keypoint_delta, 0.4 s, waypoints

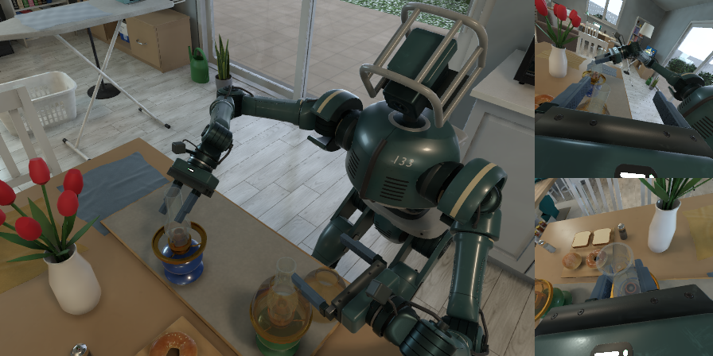R -195 646 632, -46 56 -69, -83 0 55, 38. L 121 549 430, -62 7 78, 76 -17 63, 110. Base. Camera 880, 3 64 77, 100 -4 0

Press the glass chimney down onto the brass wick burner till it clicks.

R499501500493500505510500494 L499500500
